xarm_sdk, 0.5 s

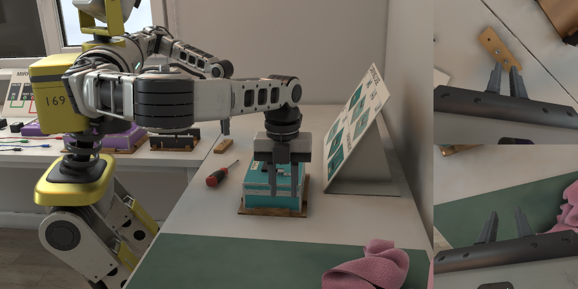R 421 -269 132, 0 0 -100, 97 -25 0, 30. L 329 365 59, 0 0 -100, -27 96 0, 16. Base. Camera 281 -1114 552, 1 94 -34, 100 -3 -6
right.set_servo_cartesian([420.6, -269.1, 132.3, 179.9, -0.1, 75.4])
right.set_gripper_position(235)
left.set_servo_cartesian([328.5, 365.1, 58.6, 179.8, -0.2, -164.5])
left.set_gripper_position(121)
base.move(0.0, 0.0, 0.0)

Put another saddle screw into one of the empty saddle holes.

right.set_servo_cartesian([420.7, -269.1, 132.2, 179.9, 0.0, 75.4])
left.set_servo_cartesian([328.5, 365.0, 33.2, 179.8, -0.2, -164.5])
base.move(-0.2, 0.0, 0.0)
